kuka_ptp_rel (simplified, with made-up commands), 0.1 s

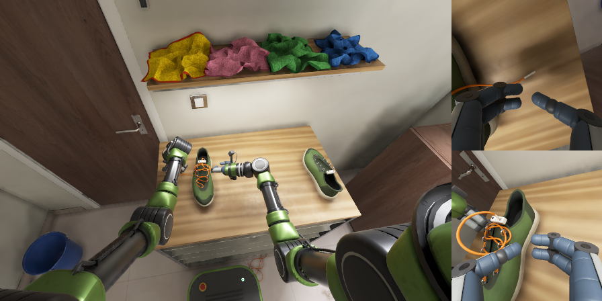R joints -1 4 83 74 -74 46, 602 -49 991, 61 48 -64, 33 -88 -34, 13, tips 0 -16 129, 12 14 131, -12 14 131. L joints -12 28 57 -40 -74 -101, 657 167 929, 0 0 -100, 51 86 0, 13, tips 0 16 129, 12 -14 131, -12 -14 130. Torso joints 790. Base. Camera 108 -11 1787, 59 -9 -80, -15 -99 0

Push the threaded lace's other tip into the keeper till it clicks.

R: GRIP(13.5)
L: PTP_REL {A1 -0.12, A2 0.07, A3 -1.64, A4 -0.28, A5 1.59, A6 0.59}
L: GRIP(8.2)
L: SET_thumb({thumb_x 0.0, thumb_y 2.8, thumb_z 1.8})
L: SET_index({index_x 0.0, index_y -2.8, index_z 0.8})
L: SET_middle({middle_x 0.0, middle_y -2.8, middle_z 0.8})
